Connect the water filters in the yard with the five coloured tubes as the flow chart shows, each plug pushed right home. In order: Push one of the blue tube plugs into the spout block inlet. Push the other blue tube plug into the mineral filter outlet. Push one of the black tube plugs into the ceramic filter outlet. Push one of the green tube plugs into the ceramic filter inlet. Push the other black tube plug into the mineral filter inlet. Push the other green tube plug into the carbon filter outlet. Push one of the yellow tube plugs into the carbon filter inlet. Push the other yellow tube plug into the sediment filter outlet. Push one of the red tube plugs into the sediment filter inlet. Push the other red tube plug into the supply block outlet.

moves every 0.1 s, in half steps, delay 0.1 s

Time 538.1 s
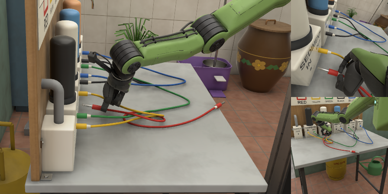C524 R481628505471595487513518598000t515537607i520553608m507545562r489543556e551570528

R500488498502492496500t504514492i502488492
R498482496503486494500t504512493i502489493
R496482498503484492500t503509495i501492495
R490484497501488494500
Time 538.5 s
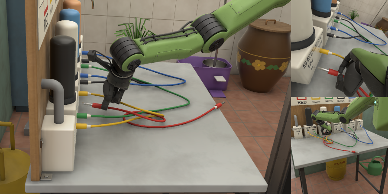C524 R481625505475596486508516598000t515537607i519553608m507545562r489543556e551570528

R486488497498492496500
R484494496496494498500
R484498496
R488498497496498500500
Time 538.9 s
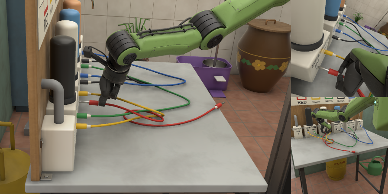C524 R478623504479597484502517599000t515537607i519553608m507545562r489543556e549567527

R496498500498500500500
hold
hold
hold
R498494498
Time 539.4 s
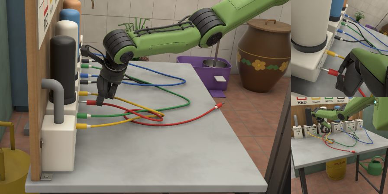C524 R477623503480596483501518598000t515536607i519553608m507545562r489543556e549565526

R498488496500498500500
R498490498500496502500
R496496500500498504500
R490498499497500508500
